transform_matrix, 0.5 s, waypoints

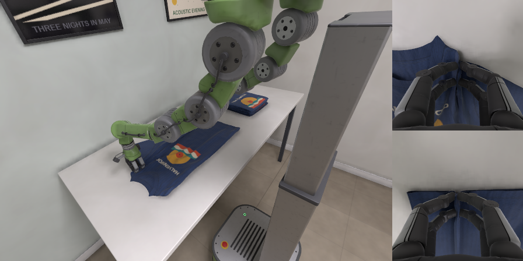R 577 -294 14, 0 0 -100, -100 0 0, 0, tips 19 -9 143, 18 6 142, -18 8 142, -18 -8 142. L 580 306 14, 0 0 -100, 100 0 0, 1, tips 19 10 143, 18 -7 142, -18 -8 142, -18 8 142. Base. Camera -136 570 694, 57 -59 -57, -75 -65 -8
right matrix: -0.005 -1.000 0.002 0.577 -1.000 0.005 0.000 -0.294 0.000 -0.002 -1.000 0.014; gripper: 0.000; thumb: 0.019 -0.009 0.143; index: 0.018 0.006 0.142; middle: -0.018 0.008 0.142; ring: -0.018 -0.008 0.142
left matrix: 0.002 1.000 0.000 0.580 1.000 -0.002 0.002 0.306 0.002 0.000 -1.000 0.014; gripper: 0.001; thumb: 0.019 0.010 0.143; index: 0.018 -0.007 0.142; middle: -0.018 -0.008 0.142; ring: -0.018 0.008 0.142
base: 0.000 0.000 0.000

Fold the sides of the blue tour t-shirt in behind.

right matrix: -0.005 -1.000 0.002 0.571 -1.000 0.005 0.000 -0.294 0.000 -0.002 -1.000 0.014; thumb: 0.019 0.017 0.127; index: 0.018 -0.029 0.116; middle: -0.018 -0.029 0.115; ring: -0.018 0.030 0.115
left matrix: 0.003 1.000 0.000 0.574 1.000 -0.003 0.003 0.306 0.003 0.000 -1.000 0.014; gripper: 0.000; thumb: 0.019 -0.018 0.126; index: 0.018 0.030 0.116; middle: -0.018 0.030 0.116; ring: -0.018 -0.030 0.114
